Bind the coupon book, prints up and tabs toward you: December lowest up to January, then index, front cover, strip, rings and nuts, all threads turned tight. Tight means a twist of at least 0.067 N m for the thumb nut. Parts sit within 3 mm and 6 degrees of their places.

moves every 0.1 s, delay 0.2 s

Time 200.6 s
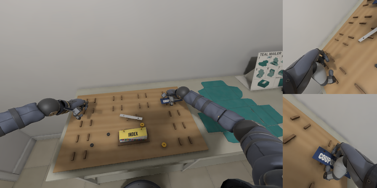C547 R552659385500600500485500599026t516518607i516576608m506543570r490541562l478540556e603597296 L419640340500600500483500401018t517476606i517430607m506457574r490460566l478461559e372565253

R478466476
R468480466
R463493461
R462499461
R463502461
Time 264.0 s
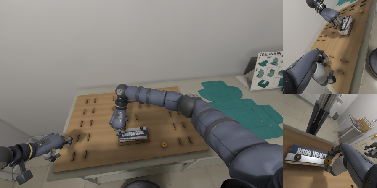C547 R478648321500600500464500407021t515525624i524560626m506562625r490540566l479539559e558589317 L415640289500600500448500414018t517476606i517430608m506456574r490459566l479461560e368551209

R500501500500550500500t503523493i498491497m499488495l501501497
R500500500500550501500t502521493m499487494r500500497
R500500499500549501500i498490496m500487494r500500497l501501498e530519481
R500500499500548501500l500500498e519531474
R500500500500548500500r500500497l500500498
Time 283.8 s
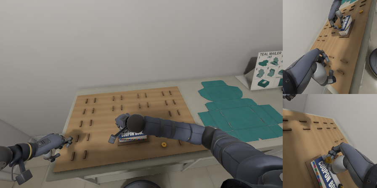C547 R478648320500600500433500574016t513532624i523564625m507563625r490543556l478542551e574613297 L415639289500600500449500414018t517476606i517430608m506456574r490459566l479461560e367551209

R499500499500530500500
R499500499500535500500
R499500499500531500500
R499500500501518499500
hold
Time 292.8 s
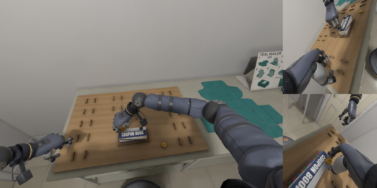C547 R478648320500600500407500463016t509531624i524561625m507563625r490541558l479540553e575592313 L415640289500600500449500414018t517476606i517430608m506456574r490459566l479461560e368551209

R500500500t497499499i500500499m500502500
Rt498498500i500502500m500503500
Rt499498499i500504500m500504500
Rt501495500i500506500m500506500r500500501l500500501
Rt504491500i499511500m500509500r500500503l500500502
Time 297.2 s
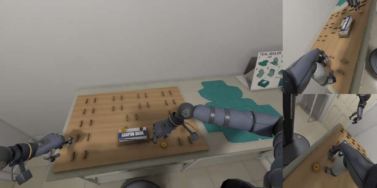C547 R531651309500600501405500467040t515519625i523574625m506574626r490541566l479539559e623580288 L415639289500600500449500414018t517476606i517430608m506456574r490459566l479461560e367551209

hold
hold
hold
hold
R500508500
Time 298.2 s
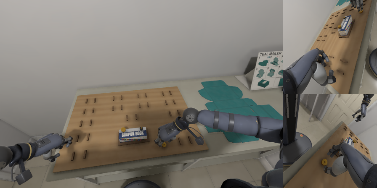C547 R535661308500600500406500467040t515519625i523574625m506574626r490541566l479539559e622583286 L415639289500600500449500414018t517476606i517430608m507456574r490459566l479461560e368551209

R500509500
hold
hold
Rt500505500i500497501m500496500
Rt500513500i500489501m500488500
Ri500488500
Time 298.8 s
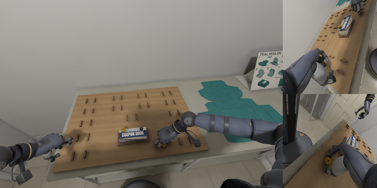C547 R535665308500600501406500467040t515519625i523574625m506574625r490541566l479539559e621585287 L415639289500600500449500414018t517476606i517430608m506456574r490459566l479461560e368551209

Rt500504499i500494499m500498499
Rt501506498i499492498m500497499r500500498l500500499
Rt501508498i499492498m500497499r500500497l500500497
Rl501500497
Rr500500497
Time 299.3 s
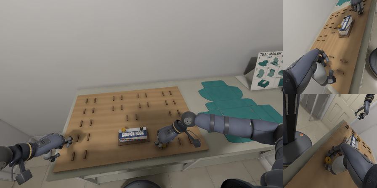C547 R535665308500600500405500467019t515531624i524568626m506564625r490541565l479539558e621586287 L415640289500600500448500414018t517476606i517430608m506456574r490459566l479461560e368551209

Rm500497499r500500497l501501498
Rl500500498
Rr500500497l500500498
hold
Rr499501497l500501498
hold
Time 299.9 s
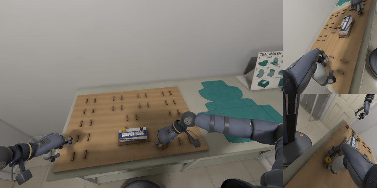C547 R535665308500600500405500467018t515532624i524567626m506563625r491540560l479539554e621586287 L415639289500600500449500414018t517476606i517430608m507456574r490459566l479461560e368551209

R502499500
R502496500
R501490500i500495499r500501499l500501499
R500484500
R500476500
R499468500e507484501
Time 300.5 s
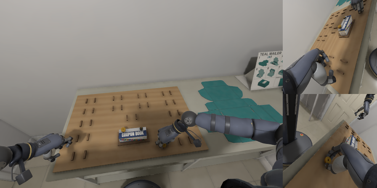C547 R535663308500600500405500467018t515531624i524566626m506563625r490541558l478541552e622585286 L415639289500600500449500414018t517476606i517430608m506456574r490459566l479461560e368551209

R499459501e507480502
R496456502
R484465508499496500500
R469479514499492500500
R459492520499490500500
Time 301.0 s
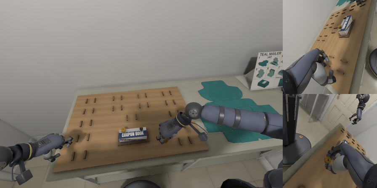C547 R534646308500600501405500467018t515531624i524566626m506563625r490542557l478541552e625577287 L415640289500600500449500414018t517476606i517430608m506456574r490459566l479461560e368551209

R455501522500490500500
R455505521500490500500
R457505519500490500500
R462503517501491500500e458506526
R469502514501492500500
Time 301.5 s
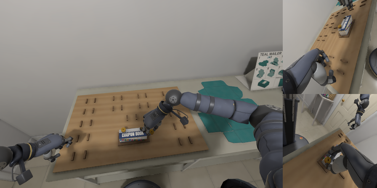C547 R512642318500600499413500450018t515531624i524566626m506563625r490542557l478541552e601585306 L415640288500600500449500414018t517476606i517430608m506456574r490459566l479461560e368551209

R477502511500495501500
R485502507500497501500
R493501504
R498500501501499500500
Rt502507498i499496499
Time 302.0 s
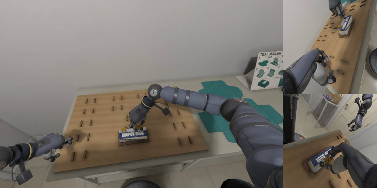C547 R498643324500600500419500441018t515531624i524566626m506563625r490542557l478541552e588587312 L415640289500600500448500414018t517476606i517430608m506456574r490459566l479461560e368551209

hold
R501500500
R508500500
R514500500
R512504500
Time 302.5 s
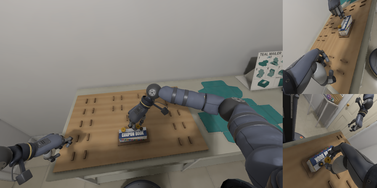C547 R498643324500600500419500441018t515531624i524566626m506563625r490542557l478541552e588587312 L415640289500600500449500414018t517476606i517430608m506456574r490459566l479461560e368551209

R507508500
R502507500
R499504501
R499502501
R500502500
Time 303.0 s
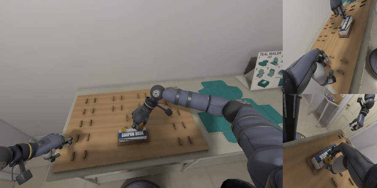C547 R502645324500600500419500441018t515531624i524566626m506563625r490542557l478541552e591587311 L414640289500600500449500414018t517476606i517430608m506456574r490459566l479461560e367551209

R501503500
R500504500
hold
hold
hold
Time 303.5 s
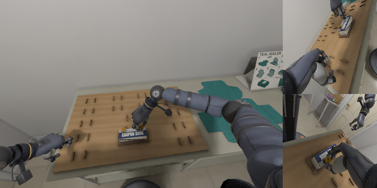C547 R502646325500600500419500441017t516532624i524566626m506563625r490542557l478541552e591588311 L415640289500600500449500414018t517476606i517430608m506456574r490459566l479461560e367551209

R500501500
R500499500
R500499501
hold
R500501501
R500501500
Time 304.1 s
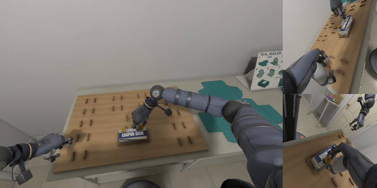C547 R502645325500600500419500441018t516532624i524566626m506563625r490542557l478541552e591587311 L415640289500600500448500414018t517476606i517430608m506456574r490459566l479461560e368551209

R500502500
R500502500
R500502500
hold
hold
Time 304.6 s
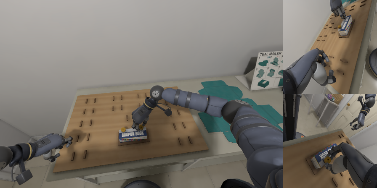C547 R502646325500600500419500441018t516532624i524566626m506563625r490542557l478541552e591588310 L415640289500600500449500414018t517476606i517430608m506456574r490459566l479461560e368551209

hold
R500500499t500512496i499493498m500496498l501500501
R500501499t501520493i498489497m500492497
Rt502522492i498488497m500491497r500501499l501500500
R500501500t502515495i498492498m500495498l500500499
hold
R500501500500503500500r500501499
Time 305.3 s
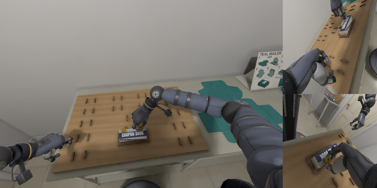C547 R502647325500600500419500441016t514532624i524565626m507562625r490542557l479541552e591588310 L415640289500600500449500414018t517476606i517430608m506456574r490459566l479461560e368551209

R501501500500521500500t503517494i499491497m499494497
R501501499500541500500t503519493i499490497m499493497
R501501498500550500500t503522492i499489497m499492497e529509476
R501501498500551500500e520529466
R500501498500552501500t504521492e507547457
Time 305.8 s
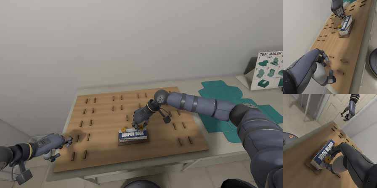C547 R503647325501600500401501485015t514533623i524565625m506561624r490543556l478541551e600590305 L415640289500600500448500414018t517476606i517430608m506456574r490459566l479461560e367551209

R500501499500553500500i498489497e497548458
R500501499501554500500
R500501499501554500500
R499501499501554500500
R499501499500554499500
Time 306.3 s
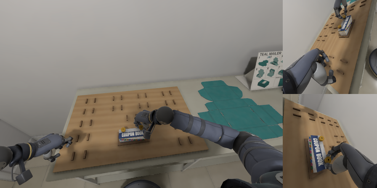C547 R503647324500600500430500571015t513533623i524565625m506562624r490543556l478541551e597611286 L414640289500600500449500414018t517476606i517430608m506456574r490459566l479461560e367551209

R499501500500554499500
R499501500500554499500
R499501499500552499500e443519489
R499501499500549499500t506521493e442514486
R499501500500535499500e454511483
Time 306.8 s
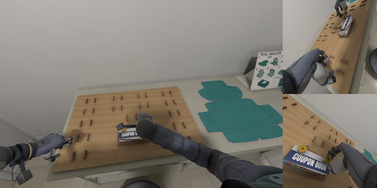C547 R503647324499600500518501598015t514533623i524565626m506562624r490543556l478541551e572626276 L415640289500600500449500414018t517476606i517430608m507456574r490459566l479461560e368551209

R500501499500516499500
hold
hold
Rt504519493m500493497
R500502501500499500500t502509498i499495499m500497499
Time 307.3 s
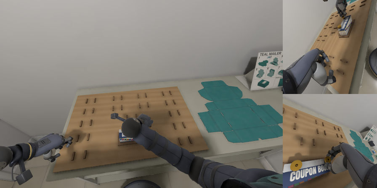C547 R503647324500600500547500588015t515533624i524566626m506561624r490543556l478541551e560629272 L415640289500600500448500414018t517476606i517430608m506456574r490459566l479461560e368551209

Rt499500500i500501500m500501500
R500501500500499500500t500498500i500502500m500502500
R500501500500499500500t500498500i500503500m500503500
R500502501500498500500t500497500i500504500m500504500
R500502501500495500500t500491500i500506500m500508501r500499502l500499502
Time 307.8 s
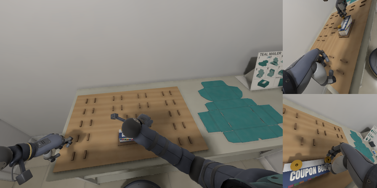C547 R503647324500600500546500589020t515531624i524568626m506564624r490543556l478541551e560629272 L415640289500600500449500414018t517476606i517430608m506456574r490459566l479461560e368551209

R500502501500489500500t501490500i500503500r500498506l500499503
R500501501500473500500t501493500r500499504
R500500501500457500500t500498500m501502500r500498506l501499505
R501499501500448500500r500499505e557484513
R501500500500446500500r500498503l501499504
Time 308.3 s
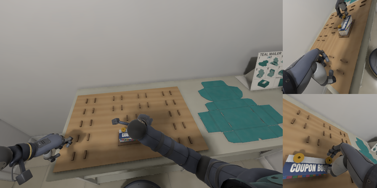C547 R502648324500600500510500600036t515521624i524572626m506572625r490541561l478540555e572627274 L415640289500600500448500414018t517476606i517430608m507456574r490459566l479461560e368551209

R501500500500446501500r500500502l500500502
R500499500499446501500l500500502
R500499500499446501500
R500499500499447501500
R500499501500448501500
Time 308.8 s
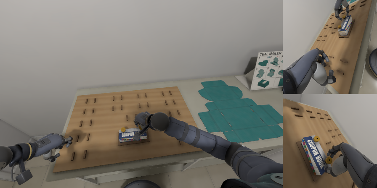C547 R502648324501600500422501563035t515522624i524572626m507572625r490540566l479539560e597613285 L415640289500600500449500414018t517476606i517430608m506456574r490459566l479461560e368551209

R500499501500448501500
R500499501499448501500
R500499501499447501500
R499499500499446501500
R499499500499446501500
